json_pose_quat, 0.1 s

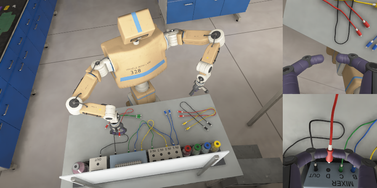R 340 -345 103, 13 -5 -99, 32 95 0, 6, tips 0 -11 128, 0 11 129. L 337 294 172, -13 -3 -99, 24 -97 0, 21, tips 0 19 130, 0 -19 131. Base. Camera 879 -312 1312, -53 18 -83, 44 89 -9
{"right": {"position": [0.340, -0.345, 0.103], "rotation": [0.067, 0.163, 0.984, -0.013], "gripper": 0.006, "thumb": [0.000, -0.011, 0.128], "index": [0.000, 0.011, 0.129]}, "left": {"position": [0.337, 0.294, 0.172], "rotation": [0.009, 0.990, 0.120, -0.067], "gripper": 0.021, "thumb": [0.000, 0.019, 0.130], "index": [0.000, -0.019, 0.131]}, "base": [0.000, 0.000, 0.000]}

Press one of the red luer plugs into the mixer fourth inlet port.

{"right": {"position": [0.368, -0.355, 0.085], "rotation": [0.068, 0.163, 0.984, -0.013], "gripper": 0.000, "thumb": [0.000, 0.006, 0.117], "index": [0.000, -0.017, 0.106]}, "left": {"rotation": [0.009, 0.991, 0.120, -0.066], "gripper": 0.022, "thumb": [0.000, 0.020, 0.130]}}
